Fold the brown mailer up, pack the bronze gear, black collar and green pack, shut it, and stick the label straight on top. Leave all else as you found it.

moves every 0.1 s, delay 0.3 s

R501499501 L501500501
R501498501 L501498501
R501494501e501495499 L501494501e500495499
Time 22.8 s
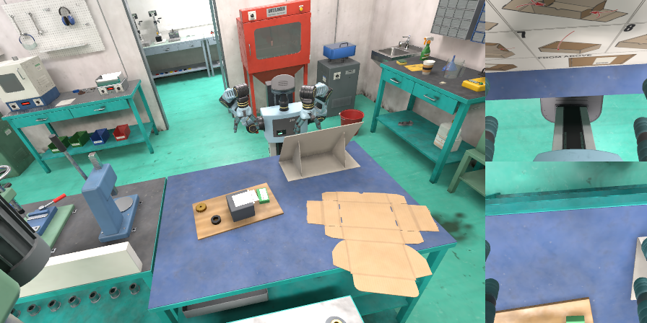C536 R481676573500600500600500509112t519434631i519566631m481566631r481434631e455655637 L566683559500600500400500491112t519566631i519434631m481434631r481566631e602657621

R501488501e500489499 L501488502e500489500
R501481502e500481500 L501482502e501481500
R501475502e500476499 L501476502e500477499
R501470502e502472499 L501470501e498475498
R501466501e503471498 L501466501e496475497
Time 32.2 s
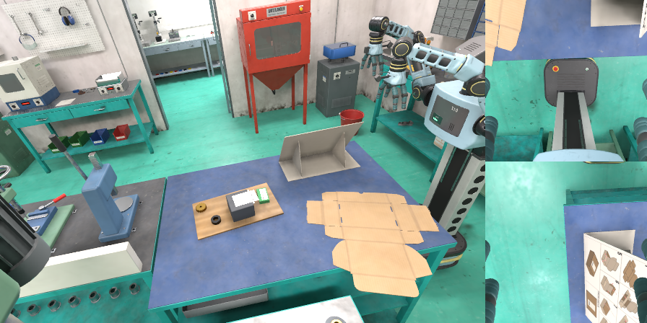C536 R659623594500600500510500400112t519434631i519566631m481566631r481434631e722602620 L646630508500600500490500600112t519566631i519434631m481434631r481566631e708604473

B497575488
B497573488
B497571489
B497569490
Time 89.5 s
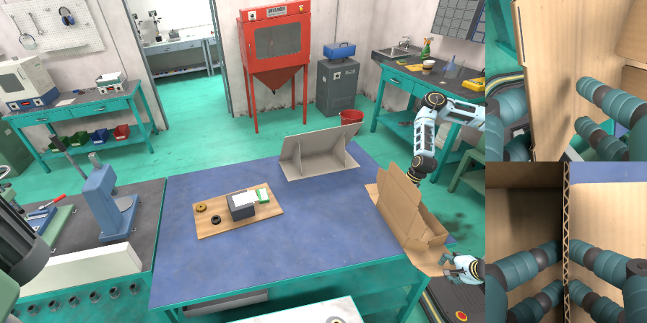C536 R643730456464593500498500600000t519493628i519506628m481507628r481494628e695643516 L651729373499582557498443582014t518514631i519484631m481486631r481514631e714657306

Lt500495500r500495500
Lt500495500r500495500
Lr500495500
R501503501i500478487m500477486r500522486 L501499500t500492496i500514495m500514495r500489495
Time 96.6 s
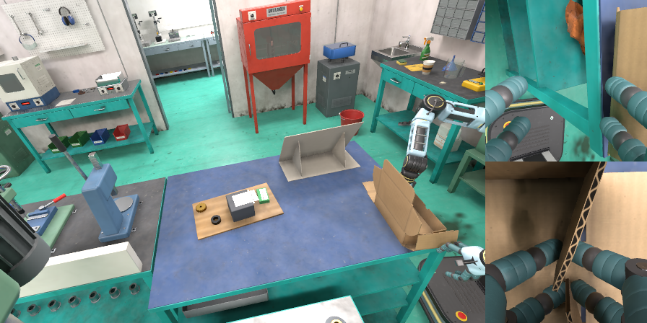C536 R643731456482598500497499600000t519491628i519505627m481510628r481496627e692646514 L650720375478584550497449586058t519537631i519463631m481462631r481537631e720654303

L496497545499500500500
L496500542498500500500
L497503537496500500500
L498506532495500501500r500501500
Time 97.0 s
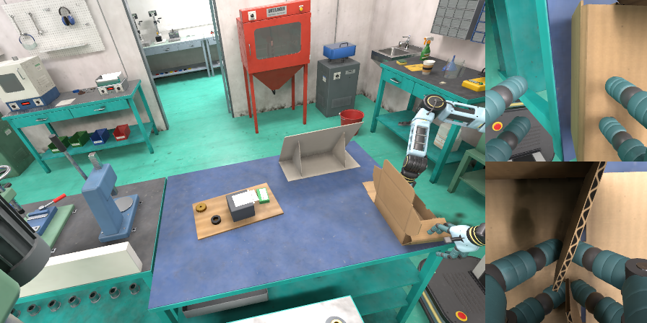C536 R643731456482598500497499600000t519491628i519505627m481510628r481496627e692646514 L649715391478585548497450587058t519537631i519463631m481462631r481536631e710649309

L497507525492499501500r500501500
L496509518488499502500e479485529
L494512512485498504500m500502501
L493514508483498505500m500501501
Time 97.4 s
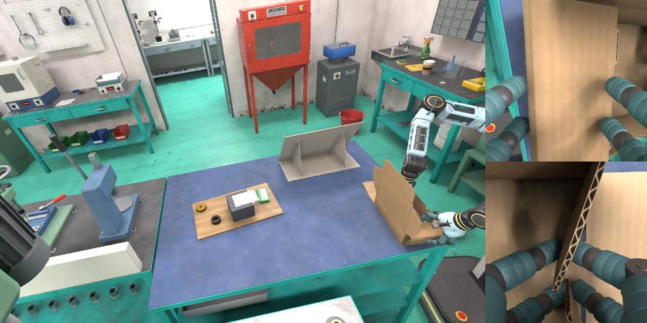C536 R643731456482598500497499600000t519491628i519505627m481510628r481496627e692646514 L649716404478587544496454589058t519537631i519463631m481462631r481537631e701646318

L491516504482497507500t500496499i500507499m500508500r500493500
L490514502482497508500t500494499i500510499m500510499r500490499
L490511500482498509500t500494499m500510499r500490499
L489508500483498510500t500493500i500510499m500511499r500489499
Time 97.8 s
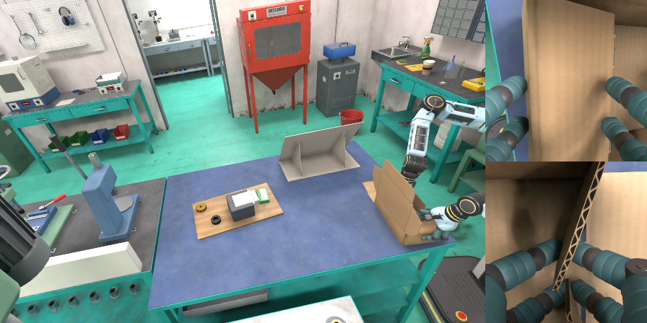C536 R643731456482598500497499600000t519491628i519505627m481510628r481496627e692646514 L647719408474591531497467594058t519537631i519463631m481461631r481538631e694641329

L489507499485499510500t500494500i500510499m500511499r500490499
L489507499488499510500t500492499i500512498m500513498r500489498
L490506498491500509500t500494499i500512498m500513498r500490498
L491506498492500509500t500495499i500512497m500512497r500491498
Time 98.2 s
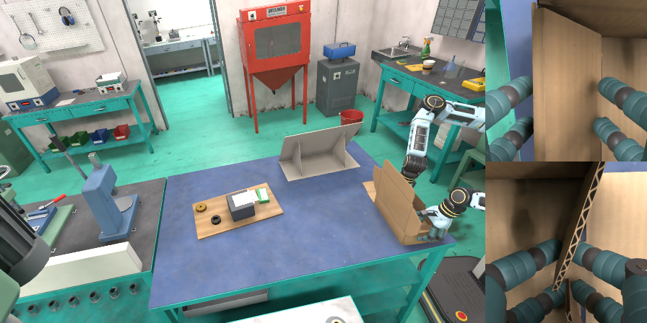C536 R643731456482598500497499600000t519491628i519505627m481510628r481496627e693646514 L644723408464593511496487599045t519531630i519470631m481468631r481530630e690638339

L495506498495500509500t500496499i500512497m500512497r500492498
L498506499497500511500t500497499i500512497m500511497r500492498
L501505499498500513500t500497499i500512497m500511497r500493498e497510497
L502505499499501516500t500497499i500511497m500511497r500493498e496518495
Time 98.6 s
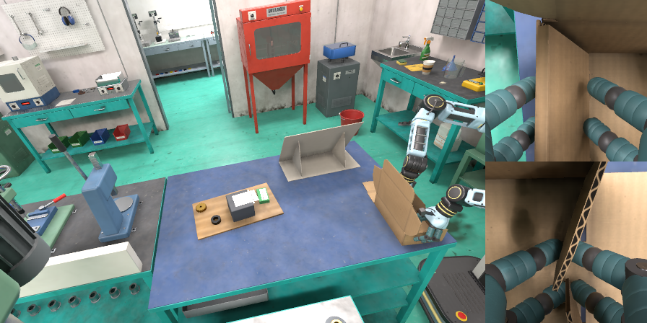C536 R643731456482598500497499600000t519491628i519505627m481510628r481496627e692646514 L641725407454589500496498600031t519523630i519475630m481475630r481521629e688637346

L503505499499501517500t500497499i500512496m500511497r500493498e496518495
L503504499499501518500t500499500i500509497m500508498r500495499
L503504499499500516500t500497500i500512496m500511497r500493498
L502503499499500514500t500500501i500508497m500506498r500497499
